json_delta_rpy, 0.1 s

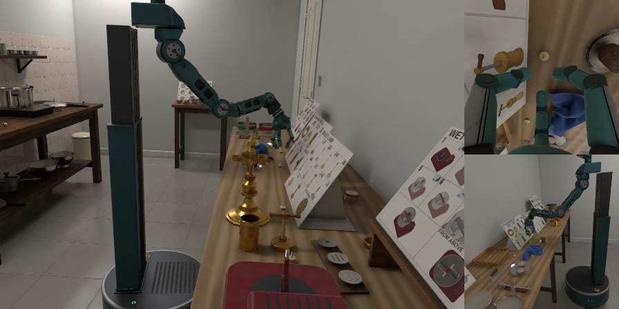R 630 131 118, 9 2 -100, -85 52 -6, 38, tips 0 -27 153, 24 14 152, -23 14 152. Base. Camera 194 -1569 535, 10 96 -26, 99 -10 4

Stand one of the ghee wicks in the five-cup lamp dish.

{"arm": {"position": {"x": 0.0, "y": 0.0, "z": -1.3}}}
